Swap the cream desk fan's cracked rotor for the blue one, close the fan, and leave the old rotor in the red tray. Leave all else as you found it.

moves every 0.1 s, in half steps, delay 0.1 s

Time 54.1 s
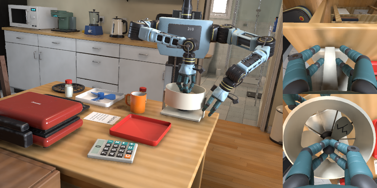C518 R558595566500600500450500413000t520494630i519506630m481506629r481488630e493530606 L587616554460590517461500408045t519531631i519470631m481479631r481521631e661539595

R497498503500342500500
R497498503500342500500e500500500
R495498504500342500500
R494498502498342501500
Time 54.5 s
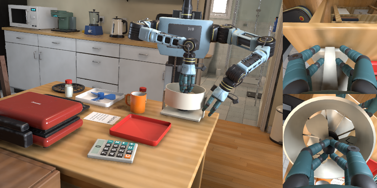C518 R559595566501600500535500406000t520494630i519506630m481507629r481488630e494530606 L587616554460590517461500408045t519531631i519470631m481479631r481521631e661538595

R494498502498342501500e500500500 Le497502497
R494498500499342503500
R494498500501342502500
R493498499501342502500e502500499
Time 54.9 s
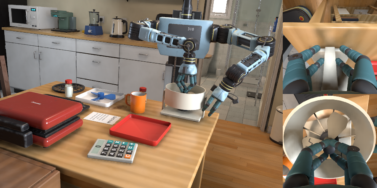C518 R559595566500600500595500468000t520495629i519506630m481507630r481489630e494530606 L587616554460590517461500408045t519531631i519470631m481479631r481521631e661538595

R493498499500342500500i500486493m500487494
R493498499498342501500
R495498498498344501500e498502501
R495498498498344501500
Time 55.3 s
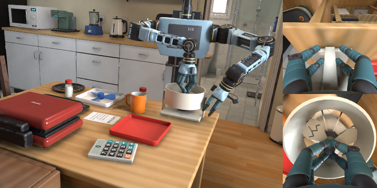C518 R559595566500600500585500553000t519495629i519507630m481508630r481489630e493531606 L587616554460590517461500408045t519531631i519470631m481479631r481521631e661538595

R495498498498342501500e501496497
R495498498498342501500
R497498497499342503500
R497498499499342503500
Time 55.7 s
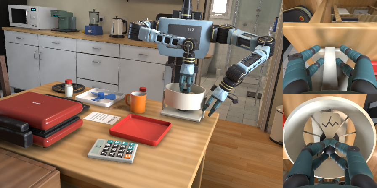C518 R558594566500600500513500599000t519495629i519506630m481508630r481489630e493531606 L587616554460590517461500408045t519531631i519470631m481479631r481521631e661539595

R497498499500342500500e504500498
R497498499500350500500
R497494499500392500500
R498490501498440501500
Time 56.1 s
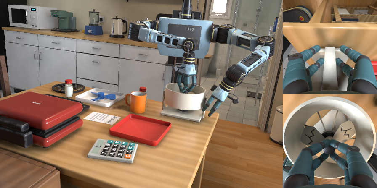C518 R558594566500600500436500577000t519495629i519506630m481507630r481489630e493531606 L587616554460590517461500408045t519531631i519470631m481479631r481521631e661538595

R500486500
R500482500
R500482500
hold
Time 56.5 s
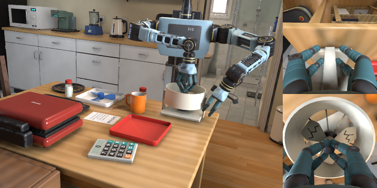C518 R558594566500600500429500570000t519494630i519506630m481507630r481488630e493530606 L587616554460590517461500408045t519531631i519470631m481479631r481521631e661538595

R497486503r500514494
hold
hold
hold
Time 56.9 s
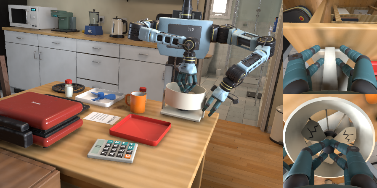C518 R558593566500600500429500570000t519494630i519506630m481506630r481487631e493530606 L587616554460590517461500408045t519531631i519470631m481479631r481521631e661538595

R499494503
R498500501
R498504501
R498504501
R500502500
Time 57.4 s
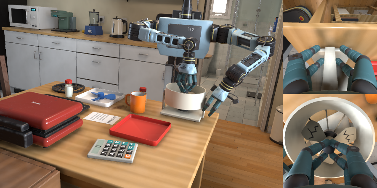C518 R558594566500600500429500570000t519494630i519506630m481506630r481488630e493531606 L587616554460590517461500408045t519531631i519470631m481479631r481521631e661538595

R500502500500500500500
R500500500
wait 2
Rt499506497i500489494m500490494r500512494
R500500500500504500500t499499500i500498498m500498498r500505498
R500500500500506500500t499490501i500509501m500508501r500496500
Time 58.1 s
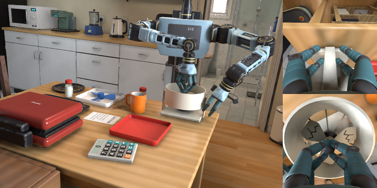C518 R558594566500600500429500570000t519494630i519506630m481507630r481488630e493531606 L587616554460590517461500408045t519531631i519470631m481479631r481521631e661538595

R499500503500512500500t499488501i500512501m500511501r500493501
R499500503500528500500t499487501i500513501m500511501r500493501
R499500503500552500500m500509501r500494501e502496499
R499500503500590500500t500498500i500503500m500503500r500498500
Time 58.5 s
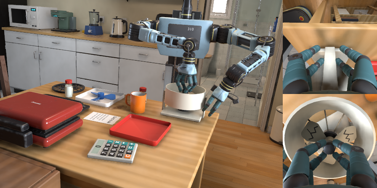C518 R558594566500600500436500577020t518481631i519518631m481517631r481482631e493531606 L587616554460590517461500408045t519531631i519470631m481479631r481521631e661538595

R501498502499622498500t500501500
R501498502499644498500m500499500e498500501
R499498503500654500500
R498500501500660500500e506494498
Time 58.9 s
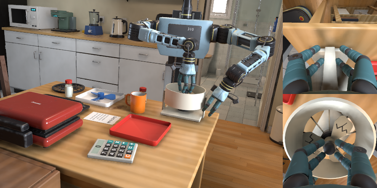C518 R558594566500600499497501600022t518481631i519519631m481519631r481481631e493531606 L587616554460590517461500408045t519531631i519470631m481479631r481521631e661538595

R498500501500660500500
R500500500500660500500
R501500502499660498500e501496497
R501500502499660498500
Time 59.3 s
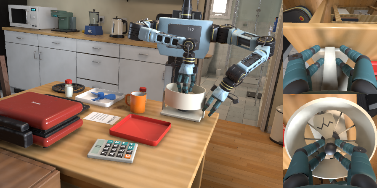C518 R558594566500600500576500565022t518481631i519519631m481519631r481481631e493530606 L587616554460590517461500408045t519531631i519470631m481479631r481521631e661538595

R499498503499660498500
R499498503500660500500
R499498503502660499500e502500499
R499500503500660500500
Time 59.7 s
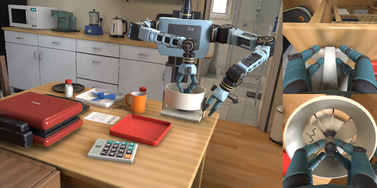C518 R558594566500600499598500481022t518481631i519519631m481519631r481481631e493530606 L587616554460590517461500408045t519531631i519470631m481479631r481521631e661538595

R498500501499660498500
R499500503499660498500e500496500 Le497502499
R498498501499660498500
R499498503500660500500
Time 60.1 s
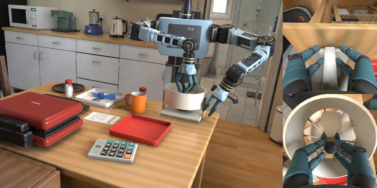C518 R558595566500600500547500412022t518481631i519519631m481519631r481481631e493530606 L587616554460590517461500408045t519531631i519470631m481479631r481521631e661538595

R499498503500660500500e501500497
R499500503500660500500
R501500502500660500500e502496499
R501500502499660498500
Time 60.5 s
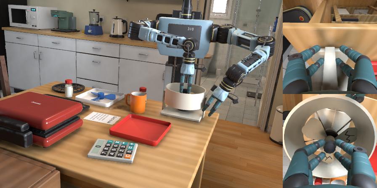C518 R558594566500600500460500408022t518481631i519519631m481519631r481481631e494530606 L587616554460590517461500408045t519531631i519470631m481479631r481521631e661538595

R501498502499660498500e502492499 Le497498497
R498498501500660500500
R498498501500652500500
R498498501500610500500
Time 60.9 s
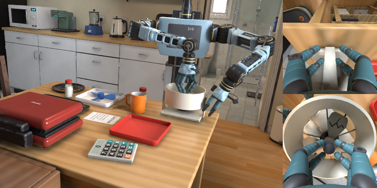C518 R558594566500600500404500474022t518481631i519519631m481519631r481481631e494529606 L587616554460590517461500408045t519531631i519470631m481479631r481521631e661538595

R499500503500562500500
hold
hold
hold
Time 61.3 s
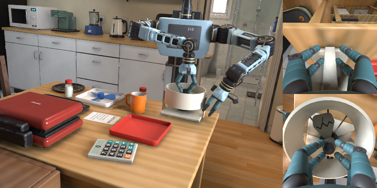C518 R558594566500600500401500511022t518481631i519519631m481519631r481481631e493529606 L587616554460590517461500408045t519531631i519470631m481479631r481521631e661538595

hold
R500498500t500504500i500496500m500495500r500504500
R500498500500498500500
Rt500504500i500496500m500495500r500504500
R501498502500496500500t500504500i500496500m500495500r500499500
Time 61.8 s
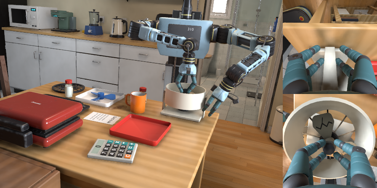C518 R558594566500600500401500511015t518485631i519516631m481515631r481483631e494529606 L587616554460590517461500408045t519531631i519470631m481479631r481521631e661538595

R499498503500492500500t500504500i500496500m500495500r500499500
R499498503500484500500t500504500i500496500m500495500
R498498501500462500500t500504500i500496500m500501500
R498500501498436501500t500499500i500496500m500501500e504498499
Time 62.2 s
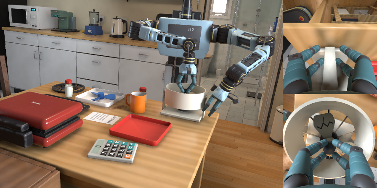C518 R558594566500600500400500505007t518489631i519512631m481511631r481483631e494529606 L587616554460590517461500408045t519531631i519470631m481479631r481521631e661538595

R498500501498400501500i500496500 Le498510501
R499500503500372500500i500496500
R499498503500354500500i500496500
R499498503500346500500t500501500i500499499m500497499r500503499e499506498
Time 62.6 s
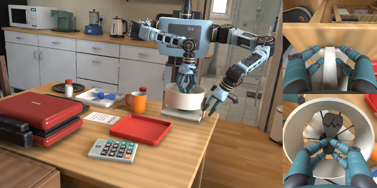C518 R558594565500600500413500451004t519488631i519508631m481512631r481482631e494529606 L587616554460590517461500408045t519531631i519470631m481479631r481521631e661539595

R499498503500344500500t500505498i500493496m500490496r500509497
R500500504500342500500t500509496i500488493m500485493r500515494e501502497
R497500503500342500500t500510496i500486493m500485493r500515494
R497498503500342500500m500488494
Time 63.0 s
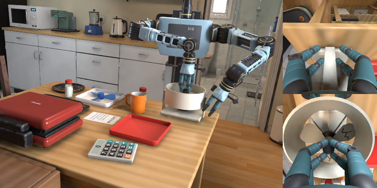C518 R559594565500600499481499402000t519491630i519506630m481507629r481487630e494530606 L587616554460590517461500408045t519531631i519470631m481479631r481521631e661539595

R497498503501342502500t499507497e500500500
R494498502501342502500
R494498502501342502500
R494498500500342500500e499500498
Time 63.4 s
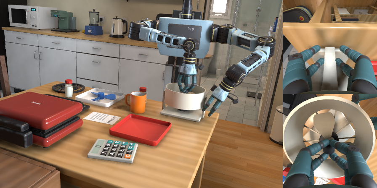C518 R559594566500600500564500423000t520492629i519506630m481506629r481488629e494530606 L587616554460590517461500408045t519531631i519470631m481479631r481521631e661539595

R494498500500342500500
R493498499500344500500
R493498499499344503500e500500500
R493498499498344501500
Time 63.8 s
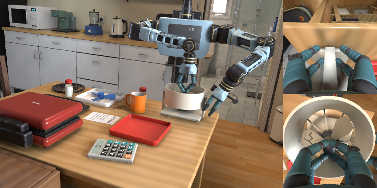C518 R559594566501600500600499501000t520492629i519506630m481507629r481489629e494531606 L587616554460590517461500408045t519531631i519470631m481479631r481521631e661539595

R495498498498342501500
R495498498500342500500e500500500
R495498498498342501500
R495498498498342501500
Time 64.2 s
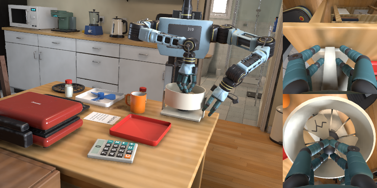C518 R559594566501600500563500578000t519492629i519506630m481507629r481489629e493531606 L587616554460590517461500408045t519531631i519470631m481479631r481521631e661539595

R497498497498342501500e502498499
R497498497498342501500
R497498497498342501500
R497498499498350501500e500500500
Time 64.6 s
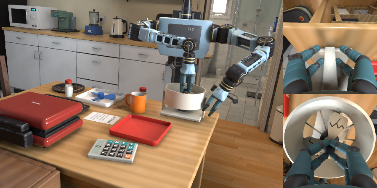C518 R558594566500600500480500598000t519492629i519506630m481507629r481489629e493531606 L587616554460590517461500408045t519531631i519470631m481479631r481521631e661539595

R499494498498392501500
R499490498500440500500
R500486500500476500500
R500482500
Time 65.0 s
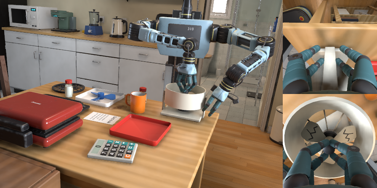C518 R558594566500600500430500571000t519492629i519506630m481507629r481489629e493531606 L587616554460590517461500408045t519531631i519470631m481479631r481521631e661539595

R500480500
hold
hold
hold
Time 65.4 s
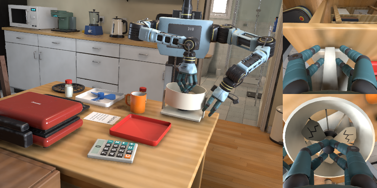C518 R558593566500600500428500570000t519492629i519505630m481506629r481488630e493530606 L588616554460590517461500408045t519531631i519470631m481479631r481521631e661539595

Rt499507497m500490495r500511495
Ri500487494
hold
Rt500500502i500500502m500502503r500499503
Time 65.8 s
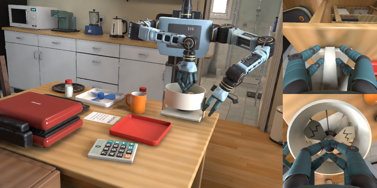C518 R558592566500600500429500570000t518493629i519504630m481503628r481492628e493530606 L587616554460590517461500408045t519531631i519470631m481479631r481521631e661539595

R501502502
Rt500502501m500500502r500500502
Rt500504500r500504500
Rt500504500m500500501r500505500
Rr500506500
Rt500504498i500494497m500497499r500505498
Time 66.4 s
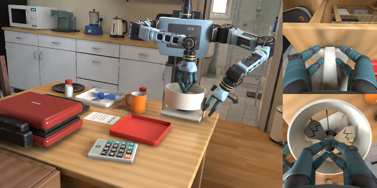C518 R558591566500600500429500570000t518493632i519506632m481504630r481491632e494530606 L588616554460590517461500408045t519531631i519470631m481479631r481521631e661539595

R498500501t500505498i500492497m500496499r500506497 L498500501500500500500
Rt500505498i500491497m500494498r500506497
Ri500491497
L501500502
Rt500504498
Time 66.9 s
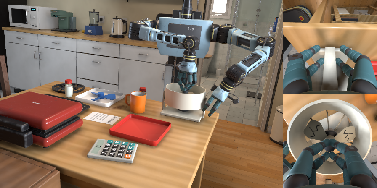C518 R558592566500600500429500570000t518493632i519505632m481505631r481492631e493530606 L587615554460590517461500408045t519531631i519470631m481479631r481521631e661539595

hold
Ri500492497
Rt500504498
Ri500493496m500495497
Rt500504498
Rt500502498i500495497m500496498r500504498
R499498503500502500500t500496499i500503499m500502499r500498499
R499498503500504500500t500489500i500512500m500510500r500491500
R499498503500506500500t500488500i500515500m500513500r500489500
R499500503500516500500
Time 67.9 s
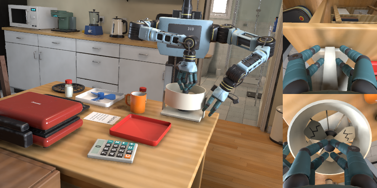C518 R558591566500600500430500571014t518484631i519514632m481513631r481486631e493530606 L588616554460590517461500408045t519531631i519470631m481479631r481521631e661539595

R499500503500536500500
R499500503500566500500t500499500i500502500r500498500
R499500503500604500500
R498502501500634500500t500501500e502498499
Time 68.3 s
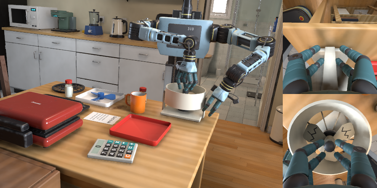C518 R558592566500600500455500589024t518480631i519520632m481519631r481481631e493530606 L588615554460590517461500408045t519531631i519470631m481479631r481521631e661539595

R498502501500650500500
R498502501500658500500t500501500i500499500
R499502503500660500500e502500499
R499502503500660500500
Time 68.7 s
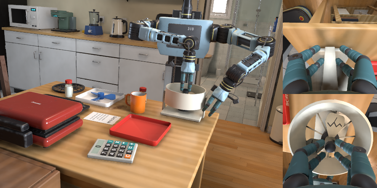C518 R558592565500600500538500592022t518481631i519519631m481519631r481481631e493530606 L588615554460590517461500408045t519531631i519470631m481479631r481521631e661539595

R499502503500660500500
R498502501500660500500e500500500
R496502501500660500500
R496502501500660500500
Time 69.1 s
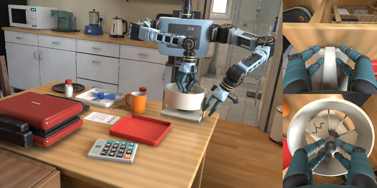C518 R558593565500600500596500528022t518481631i519519631m481519631r481481631e493530606 L588616554460590517461500408045t519531631i519470631m481479631r481521631e661539595

R497502503500660500500e499496498
R499502503500660500500
R499502503500660500500
R499500503500660500500
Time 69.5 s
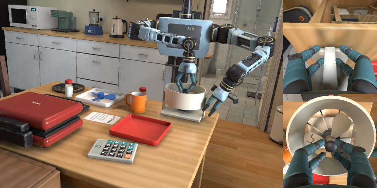C518 R558593565500600500582500442022t518481631i519519631m481519631r481481631e493530606 L588615554460590517461500408045t519531631i519470631m481479631r481521631e661539595

R498502501500660500500e502500499
R498502501500660500500
R498502501500660500500
R499500503499660498500e499498498
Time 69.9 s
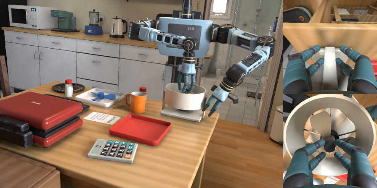C518 R558593565500600500506500400022t518481631i519519631m481519631r481481631e494530606 L588616554460590517461500408045t519531631i519470631m481479631r481521631e661539595

R499502503500660500500
R499502503500660500500
R499502503500660500500e501498497
R499502503500660500500
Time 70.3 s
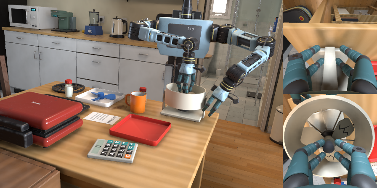C518 R558594565500600501426501433022t518481631i519519631m481519631r481481631e493530606 L588616554460590517461500408045t519531631i519470631m481479631r481521631e661539595

R499502503498660501500
R499502503500638500500e501498497
R499500503500590500500
R499498503500544500500
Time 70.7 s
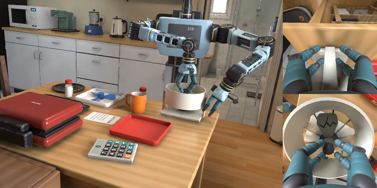C518 R558594565500600500400500505022t518481631i519519631m481519631r481481631e493529606 L588615554460590517461500408045t519531631i519470631m481479631r481521631e661539595

hold
hold
hold
R503500501t500504500i500494500m500496500r500505500
R505502502500498500500m500495500
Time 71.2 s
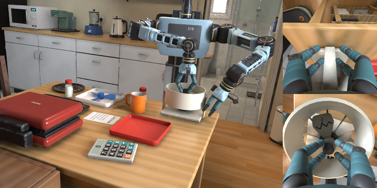C518 R558594566500600500401500511021t518481631i519519631m481519631r481481631e494529606 L588616554460590517461500408045t519531631i519470631m481479631r481521631e661539595

Rt500504500i500494500r500506500
R501500504500496500500t500505500i500494499m500495500r500506499
R499500503500492500500i500494499m500495500r500506499
R499498503500484500500t500505500i500494500m500495500r500501500
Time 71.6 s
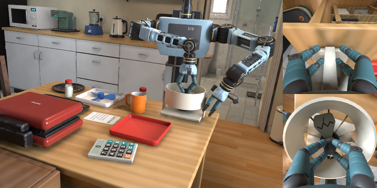C518 R559595566500600500400500510008t518487631i519511631m481513631r481487631e494529606 L588616554460590517461500408045t519531631i519470631m481479631r481521631e661539595

R498498501500462500500t500505500i500495500m500501500r500499500
R501498502500436500500t500501500i500499500m500499500r500501500
R501500502500400500500t500504498i500492496m500491496r500510496
R499500503499372498500t500507496i500487493m500485494r500516494e499498498
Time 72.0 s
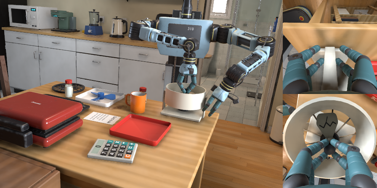C518 R559594566500600500401500486003t519490631i519509632m481512631r481487632e494530606 L588616554460590517461500408045t519531631i519470631m481479631r481521631e661539595

R499500503499354498500t500508496i500486492m500485493r500516493
R498498501499346498500t500508496i500486492m500484492r500516492
R499496503500344500500t500508496i500485492m500483492r500518492
R499496503500342500500t499509496i500483492m500483492r500518492e504502499
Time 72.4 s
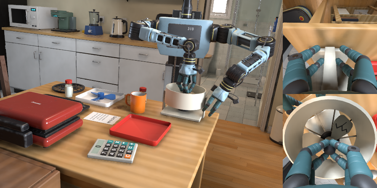C518 R559595566500600500441500419000t519493629i519506630m481507630r481491630e494530606 L588616554460590517461500408045t519531631i519470631m481479631r481521631e661539595

R501496502500342500500t499509496r500517491
R499496503499342498500i500483491
R499496503499342498500e498502501
R499496503499342498500
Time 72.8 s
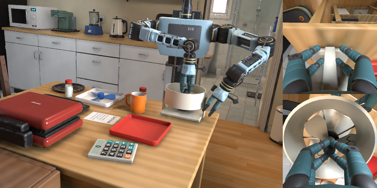C518 R559595566500600500525500403000t519494629i519505630m481506630r481492630e494531606 L588616554460590517461500408045t519531631i519470631m481479631r481521631e661539595

R499496503498342501500
R498494501498342501500e504496499
R498494501500342500500
R498494501500342500500
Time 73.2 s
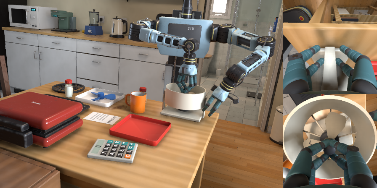C518 R559595566500600500591500458000t519494629i519505630m481506630r481492630e494531606 L588616554460590517461500408045t519531631i519470631m481479631r481521631e661539595

R498494501500342500500e504496499
R498494501500342500500
R498494501500342500500
R498494501500342500500
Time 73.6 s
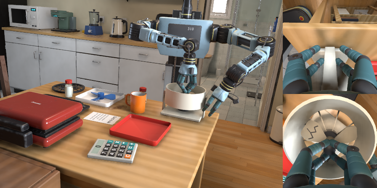C518 R559595566500600500590500543000t519494629i519505630m481506630r481492630e494531606 L588616554460590517461500408045t519531631i519470631m481479631r481521631e661539595

R498494501499342498500e498502501
R498494501499342498500
R498494501499342498500
R500494500498342501500e504494498
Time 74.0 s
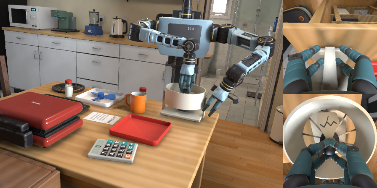C518 R559595566500600500524499597000t519494629i519505630m481506630r481492630e494531606 L588616554460590517461500408045t519531631i519470631m481479631r481521631e661538595

R500494500498342501500
R500494500498350501500
R500494500500392500500
R500494500500440500500
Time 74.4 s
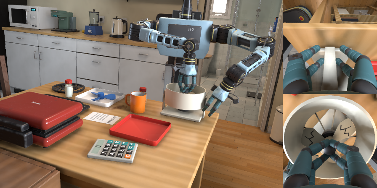C518 R559595566500600500442500581000t519495629i519505630m481506630r481492630e494531606 L588616554460590517461500408045t519531631i519470631m481479631r481521631e661539595

R501494502500476500500
hold
hold
hold
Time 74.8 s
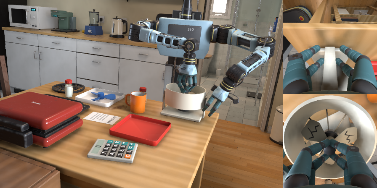C518 R559595566500600500428500570000t519495629i519505630m481506630r481492630e494531606 L588616554460590517461500408045t519531631i519470631m481479631r481521631e661539595

Rt499506497i500486493m500487493r500514493
R500494500499504498500t499499499i500497497m500497497r500505497
R500494500499506498500t499490502i500509501m500508501r500493501
R498494501500512500500t499488502i500513501m500512501r500489501
R499496503500530500500t499488502i500513501m500512501r500488501
